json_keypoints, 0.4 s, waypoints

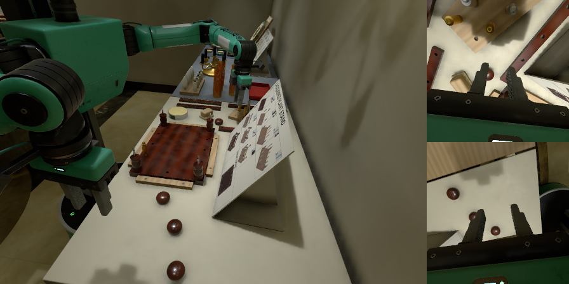R 567 -456 188, 0 0 -100, -99 -17 0, 43. L 638 243 117, -1 -1 -100, 62 -79 0, 31. Base. Camera 844 -609 514, -28 76 -58, 93 37 5
{"right": {"points": [567.1, -456.0, 308.4, 598.4, -450.6, 188.5, 536.4, -461.1, 188.3]}, "left": {"points": [639.1, 243.9, 237.4, 654.0, 223.2, 117.4, 622.6, 263.2, 117.4]}, "base": [0.0, 0.0, 0.000]}

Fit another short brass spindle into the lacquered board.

{"right": {"points": [567.0, -456.6, 308.1, 598.4, -451.1, 188.2, 536.4, -461.6, 188.0]}, "left": {"points": [667.0, 296.9, 217.2, 682.9, 275.9, 97.4, 651.5, 315.9, 97.0]}, "base": [0.0, 0.1, 0.000]}
